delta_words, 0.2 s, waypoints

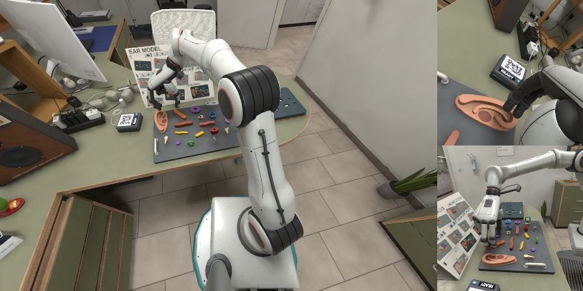R -255 495 579, 2 100 0, -100 2 -6, 66, tips 21 23 177, 33 110 178, 9 111 178, -14 57 94, -30 55 85. Camera 602, 0 83 56, 100 0 0

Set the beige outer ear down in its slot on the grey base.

R left 63 down 33 away 13 ccw 9 tipleft 1 close 1t500500500i500500499m500500500r500500501l500500500
